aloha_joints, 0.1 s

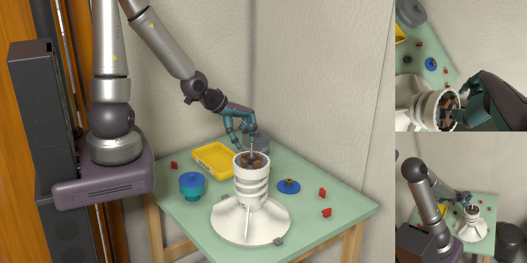R joints -64 20 -58 139 5 -13 -19, 434 9 909, 16 -43 -89, 94 33 1, 21, tips 15 22 124, 15 72 126, 6 43 74, -10 40 66, -21 39 60. Torso joints 646. Base. Camera -4 -1044 1577, 24 84 -48, 96 -29 -4
[-1.123, 0.356, -1.009, 2.431, 0.095, -0.222, -0.336, 0.22, 0.015, 0.022, 0.124, 0.015, 0.072, 0.126, 0.006, 0.043, 0.074, -0.010, 0.040, 0.066, -0.021, 0.039, 0.060, 0.646, 0.000, 0.000, 0.000]

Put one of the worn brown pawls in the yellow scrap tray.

[-1.142, 0.521, -0.982, 2.426, 0.213, -0.265, -0.294, 0.22, 0.015, 0.022, 0.124, 0.015, 0.072, 0.126, 0.006, 0.043, 0.074, -0.010, 0.040, 0.066, -0.021, 0.039, 0.059, 0.646, 0.000, 0.000, 0.000]
